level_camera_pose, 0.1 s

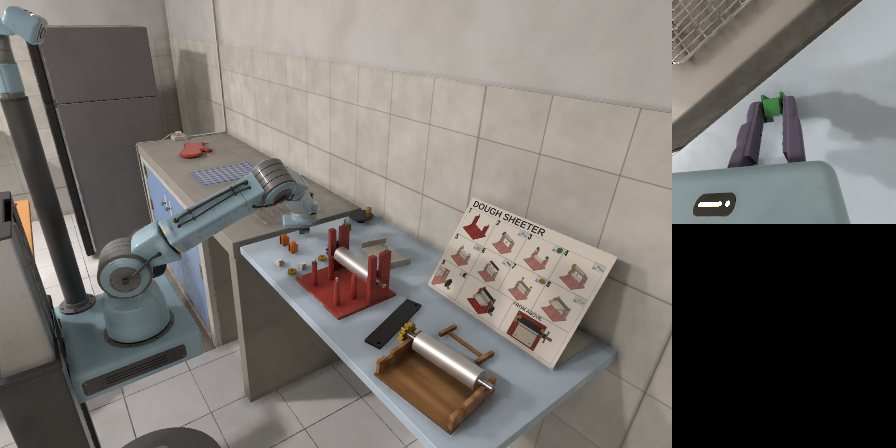R -111 707 1443, -7 65 76, 100 0 9, 21. Base. Camera 752, 0 44 90, 100 -1 0
R472677611493565576600500509021 B500500500

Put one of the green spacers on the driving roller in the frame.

R473673611493565576600500509000
